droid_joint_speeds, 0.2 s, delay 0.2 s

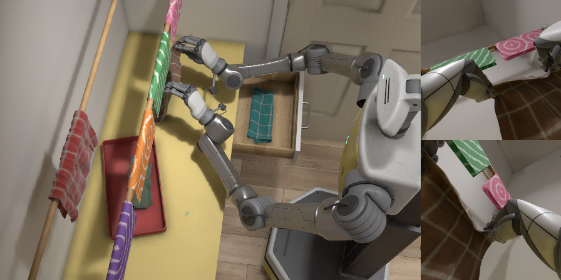R joints 25 40 -33 77 -95 -50 134, 769 -331 987, 97 -20 -11, 11 -1 99, 0, tips 18 46 134, 26 55 136, 5 52 136, -11 51 131. L joints 41 1 -44 59 -112 -46 131, 743 -151 990, 96 -25 -10, -10 5 -99, 0, tips 18 -46 135, 18 -59 136, 5 -54 136, -11 -51 131. Torso joints 700. Base. Camera 345 764 2441, 13 -46 -88, -96 -27 0

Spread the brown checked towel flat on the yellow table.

[0.00, 0.00, 0.00, 0.01, 0.00, 0.00, -0.01, 1.00, 0.000, 0.000, 0.000, 0.000, 0.000, 0.000, 0.000, 0.000, 0.000, 0.000, 0.000, 0.000, -0.01, 0.00, 0.00, 0.01, 0.00, 0.00, -0.01, 1.00, 0.000, 0.000, 0.000, 0.000, 0.000, 0.000, 0.000, 0.000, 0.000, 0.000, 0.000, 0.000, 0.000, 0.000, 0.000, 0.00]
